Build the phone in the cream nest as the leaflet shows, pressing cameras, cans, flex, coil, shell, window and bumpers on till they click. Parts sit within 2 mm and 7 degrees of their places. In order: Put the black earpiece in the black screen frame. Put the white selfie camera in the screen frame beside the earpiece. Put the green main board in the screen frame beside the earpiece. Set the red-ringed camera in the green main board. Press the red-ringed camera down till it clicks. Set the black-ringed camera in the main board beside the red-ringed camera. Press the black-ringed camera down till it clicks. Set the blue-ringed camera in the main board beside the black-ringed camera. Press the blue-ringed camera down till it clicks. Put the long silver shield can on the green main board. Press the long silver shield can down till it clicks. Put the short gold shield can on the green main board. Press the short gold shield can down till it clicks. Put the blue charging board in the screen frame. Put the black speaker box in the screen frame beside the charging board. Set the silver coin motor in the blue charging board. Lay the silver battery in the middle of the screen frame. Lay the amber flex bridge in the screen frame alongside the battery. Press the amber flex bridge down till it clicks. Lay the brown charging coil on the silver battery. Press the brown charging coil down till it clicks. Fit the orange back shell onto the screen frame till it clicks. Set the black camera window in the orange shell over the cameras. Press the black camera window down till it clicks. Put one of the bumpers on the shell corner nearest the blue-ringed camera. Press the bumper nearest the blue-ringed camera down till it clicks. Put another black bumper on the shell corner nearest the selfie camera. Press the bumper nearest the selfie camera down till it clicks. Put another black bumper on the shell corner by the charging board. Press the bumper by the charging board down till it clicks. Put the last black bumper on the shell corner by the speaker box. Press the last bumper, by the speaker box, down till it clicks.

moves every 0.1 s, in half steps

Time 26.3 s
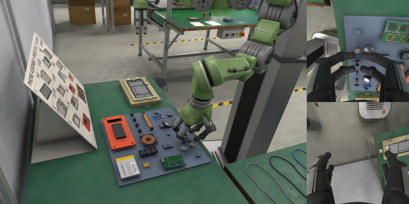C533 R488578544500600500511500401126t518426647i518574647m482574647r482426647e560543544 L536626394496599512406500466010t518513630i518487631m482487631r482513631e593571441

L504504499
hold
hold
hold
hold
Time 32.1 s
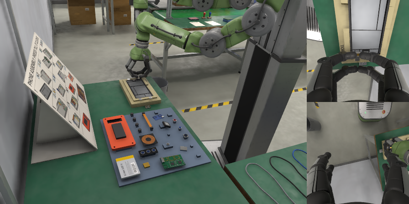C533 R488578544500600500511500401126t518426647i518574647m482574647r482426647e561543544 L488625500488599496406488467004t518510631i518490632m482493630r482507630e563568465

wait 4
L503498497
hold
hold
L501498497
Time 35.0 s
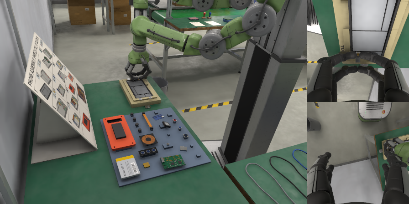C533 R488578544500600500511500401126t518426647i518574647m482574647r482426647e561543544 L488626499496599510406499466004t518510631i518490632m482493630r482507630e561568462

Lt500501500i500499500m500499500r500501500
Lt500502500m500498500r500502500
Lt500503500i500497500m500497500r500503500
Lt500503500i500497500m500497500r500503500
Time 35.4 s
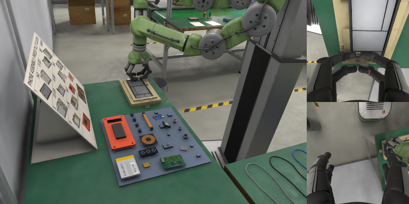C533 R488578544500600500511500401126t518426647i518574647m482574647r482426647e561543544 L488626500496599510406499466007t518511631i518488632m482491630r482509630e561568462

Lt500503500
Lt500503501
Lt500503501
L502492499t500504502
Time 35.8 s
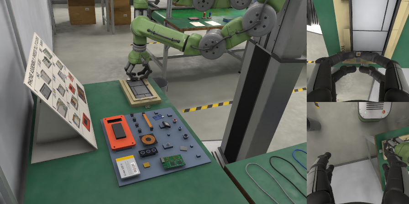C533 R488578544500600500511500401126t518426647i518574647m482574647r482426647e561543544 L488626500496599510406499466010t518512630i518487632m482489630r482511630e561569462

L502486499
L501482497
L501484497
Lm500499500r500501500
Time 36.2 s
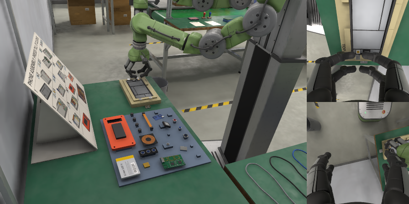C533 R488578544500600500511500401126t518426647i518574647m482574647r482426647e561543544 L488623499495599510406499466013t518516632i518487632m482489630r482511630e561568462

Lt500498499
Lt500497498i500501499m500499500
Lt500497499m500499500
L503496497t500501499i500498499m500496500r500504500
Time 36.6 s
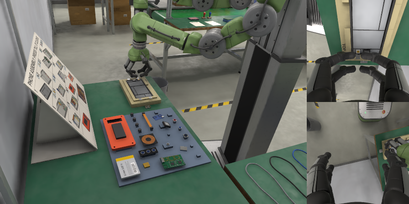C533 R488578544500600500511500401126t518426647i518574647m482574647r482426647e561543544 L488623499496599510406499466010t518513631i518487631m482488630r482512630e561568462

L504490488500496500500t500505500i500495500m500494500r500506500
L506484475500492500500i500495500
L508482455500486500500
L511484435500480500500m500498500r500502500
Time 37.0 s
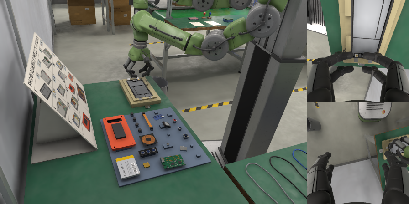C533 R488578544500600500511500401126t518426647i518574647m482574647r482426647e561543544 L489620493495599509409499459020t518518631i518482631m482483630r482517630e563568460

L515488414500472500500
L516490401500466500500
L518492392500464500500
L519494390500464500500
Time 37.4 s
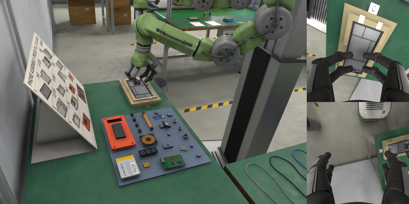C533 R488578544500600500511500401126t518426647i518574647m482574647r482426647e561543544 L492618472492599509421499439020t518518631i518482631m482482630r482518630e570571453

L519496390500464500500
L519498392499464498500
L519498390497464499500
L519498390498464501500
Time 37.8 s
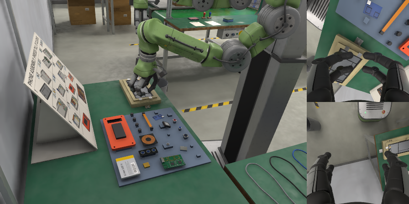C533 R488578544500600500511500401126t518426647i518574647m482574647r482426647e561543544 L496618453491599507437500423020t518518631i518482631m482482630r482518630e577573447

L519500390500462500500
L519502390499462498500
L517502390497464499500
L517502390498464501500
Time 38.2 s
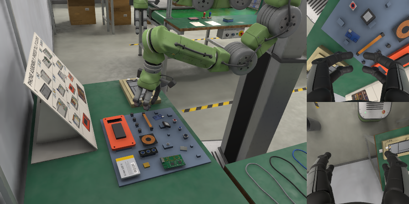C533 R488578544500600500511500401126t518426647i518574647m482574647r482426647e561543544 L500618427489599505462500407020t518518631i518482631m482482630r482518630e580574442

L517504390498464501500
L519504390498462501500
L519504390500462500500
L518506392500464500500
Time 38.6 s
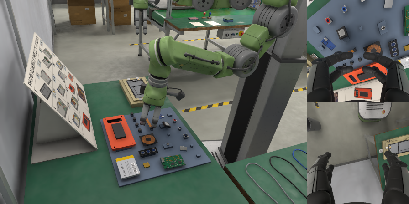C533 R488578544500600500511500401126t518426647i518574647m482574647r482426647e561543544 L504619404488599502488501401020t518518631i518482631m482482630r482518630e579574437

L518508392498464501500
L518508392497464499500
L518508399497466499500
L515510408498470501500
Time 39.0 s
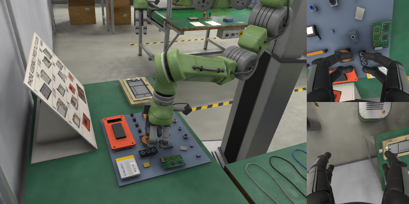C533 R488578544500600500511500401126t518426647i518574647m482574647r482426647e561543544 L507621382488599499513501401020t518518631i518482631m482482630r482518630e576573430

L514514423498474501500
L511512439498478501500
L507512459498486501500
L507512477498492501500
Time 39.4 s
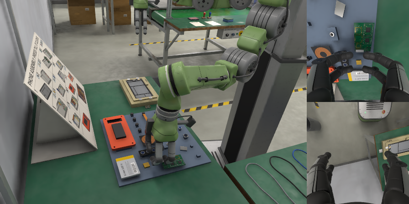C533 R488578544500600500511500401126t518426647i518574647m482574647r482426647e561543544 L509625370488599497526501403020t518518631i518482631m482482630r482518630e573572424

L505508490
hold
hold
L501498502
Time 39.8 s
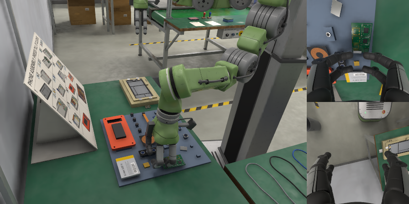C533 R488578544500600500511500401126t518426647i518574647m482574647r482426647e561543544 L509625370488599497527500404020t518518631i518482631m482482630r482518630e573572423

hold
hold
L501498502
L501498504
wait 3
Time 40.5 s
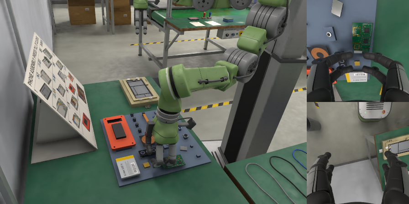C533 R488578544500600500511500401126t518426647i518574647m482574647r482426647e561543544 L509625370488599497527500404020t518518631i518482631m482482630r482518630e573572424

L501504502500498500500
L501510502
L503512501
L503508501
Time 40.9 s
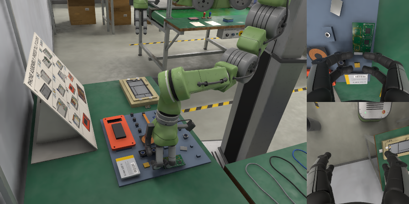C533 R488578544500600500511500401126t518426647i518574647m482574647r482426647e561543544 L509628370488599497528500404020t518518631i518482631m482482630r482518630e573572424

L503504501
L503502501
hold
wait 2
Lt500494500i500505500m500505500r500495500
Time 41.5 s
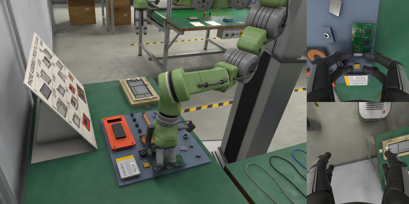C533 R488578544500600500511500401126t518426647i518574647m482574647r482426647e561543544 L509628370488599497528500404020t518518631i518482631m482482630r482518630e574572424

hold
Lm500505500r500495500
Lt500499499i500503498m500501499r500499499
Lt500498497i500506496m500503498r500497498
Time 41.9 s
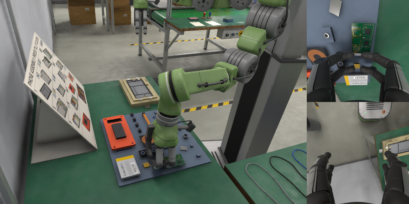C533 R488578544500600500511500401126t518426647i518574647m482574647r482426647e561543544 L509628370488599497528500404014t518514632i518484632m482487630r482514630e574572424

hold
Lt500496498i500506497m500503499r500497499
hold
hold
hold
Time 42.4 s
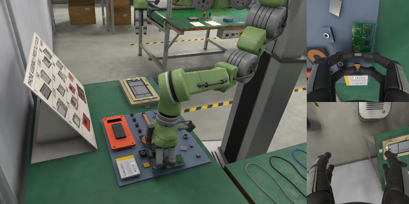C533 R488578544500600500511500401126t518426647i518574647m482574647r482426647e561543544 L509628370488599497528500404014t518515631i518485631m482490628r482510628e574572424

L499488504
L498478511
L492472532
L486474558
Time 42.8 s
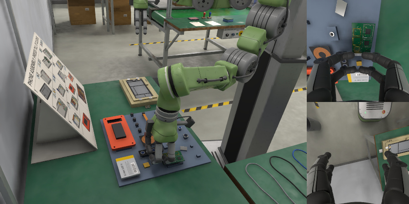C533 R488578544500600500511500401126t518426647i518574647m482574647r482426647e561543544 L508625372488599497528500404014t518515631i518485631m482490628r482510628e574572425

L478478582498498501500
L474480596
L471484605499498503500
L470486608
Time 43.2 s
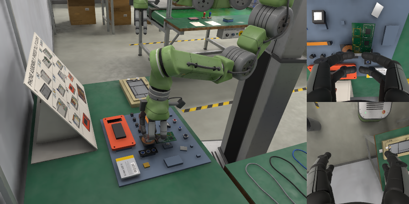C533 R488578544500600500511500401126t518426647i518574647m482574647r482426647e561543544 L502621391487599495529499404014t518515631i518485631m482490628r482510628e576574433

L470488610499498503500
L472490609
L472492609501498502500
L470492608501498502500
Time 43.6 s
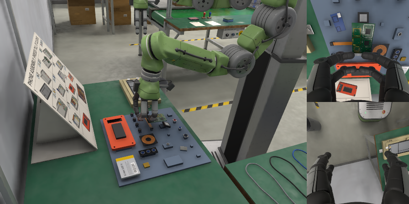C533 R488578544500600500511500401126t518426647i518574647m482574647r482426647e561543544 L497619411486599493530498405014t518515631i518485631m482490628r482510628e577575440

L470494608499498503500
L470494608
L470496610501500502500
L470496608501500502500
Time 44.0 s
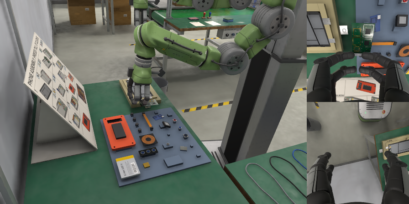C533 R488578544500600500511500401126t518426647i518574647m482574647r482426647e561543544 L489618437485599491532496405014t518515631i518485631m482490628r482510628e573575445

L470496608499498504500
L472498607
L472500607
L472502607501498502500
